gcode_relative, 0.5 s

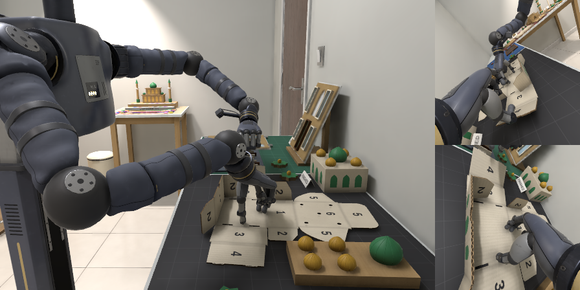R 530 -57 17, 1 0 -100, 59 81 1, 63, tips 15 7 124, 23 84 125, 6 85 125, -10 41 65, -22 40 59. L 497 153 95, -1 -40 -92, -2 92 -40, 34, tips 16 -13 110, 16 -80 110, 6 -44 74, -10 -40 66, -21 -39 59. Base. Camera 532 -797 378, -12 96 -24, 99 11 -2

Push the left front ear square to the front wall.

T1 G91 G1 X0.0 Y0.0 Z0.0 A0.0 B0.0 C0.0 S60.4
T2 G91 G1 X-10.4 Y-77.3 Z-49.0 A-0.3 B5.2 C2.9 S29.6
T2 M100 (thumb) -0.1 -1.6 -1.0
T2 M100 (index) 0.2 1.4 -1.9
T2 M100 (middle) 0.0 0.0 0.6
T2 M100 (ring) 1.1 0.1 0.0
T2 M100 (little) -0.4 -0.5 0.6
